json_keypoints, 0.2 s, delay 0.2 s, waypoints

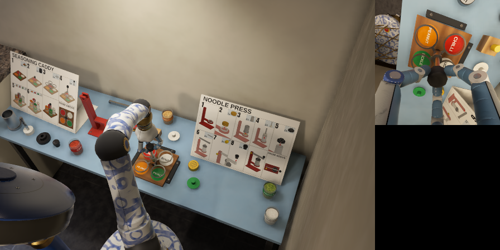R 529 92 911, 1 0 -100, 88 -47 1, 27, tips 0 -22 146, 18 11 146, -19 11 146. Base. Camera -314 -253 2195, 60 13 -79, 14 -99 -5
{"arm": {"points": [528.0, 92.4, 1031.5, 508.2, 103.3, 911.3, 549.7, 81.2, 911.6], "thumb": [0.0, -21.6, 145.8], "index": [18.1, 10.6, 145.7], "middle": [-19.1, 10.7, 146.0]}, "base": [0.0, 0.0, 0.000]}

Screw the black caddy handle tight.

{"arm": {"points": [527.9, 92.5, 1032.5, 525.4, 108.2, 912.4, 533.1, 76.2, 912.6], "thumb": [0.0, -3.7, 136.9], "index": [-5.8, -0.4, 131.7], "middle": [4.0, -4.2, 131.1]}}
